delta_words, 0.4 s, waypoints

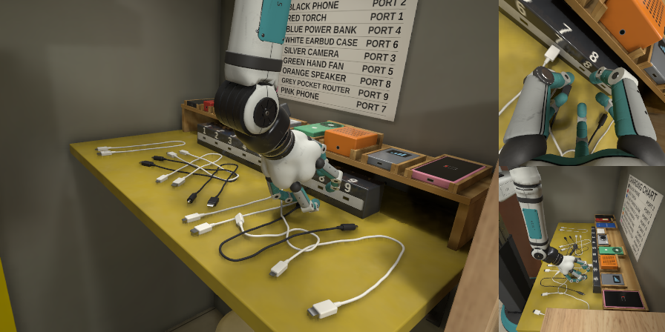R 132 250 602, 52 67 53, 53 23 -82, 50, tips 0 -33 146, 31 -10 146, 20 26 146, -19 27 146, -33 -10 147. Base. Camera 300, 2 34 94, 100 -5 0

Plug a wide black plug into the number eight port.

R left 8 down 9 away 2 tipnear 4 ccw 4 tipleft 4 close 20t500506498i491503497m495493497r505493497l510503497 B500500500
